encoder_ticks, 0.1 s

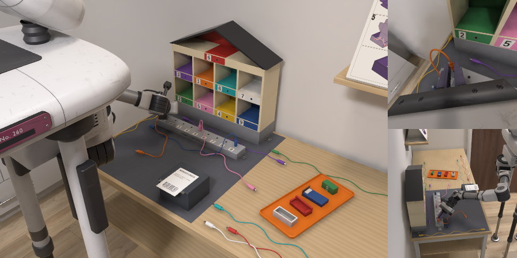R joints -76 99 111 117 152 65 -103, 785 260 68, 67 47 -57, 58 -82 1, 10. Torso joints 613. Base. Camera -218 -740 865, 64 55 -53, 64 -77 -2
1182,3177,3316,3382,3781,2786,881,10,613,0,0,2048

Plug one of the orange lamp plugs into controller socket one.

1184,3168,3322,3378,3791,2785,879,0,613,0,0,2048
